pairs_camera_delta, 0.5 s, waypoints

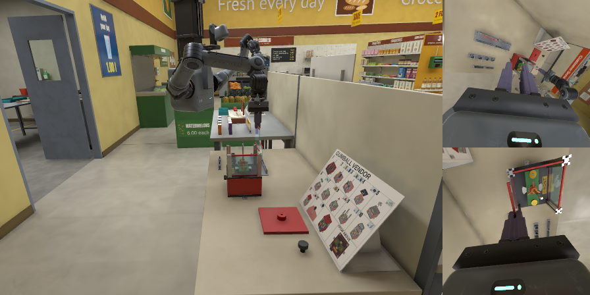R 178 -107 1214, 3 95 32, -100 3 1, 3. L 262 -485 1631, 17 95 -26, 20 -29 -94, 20. Base. Camera 631, -3 -95 -32

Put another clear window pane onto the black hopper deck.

R: position x=+3 y=+58 z=+14 rotation rx=+0.0 ry=+0.1 rz=+0.0 grip=-3 | base forward=+0 left=+0 turn_left=+0.0
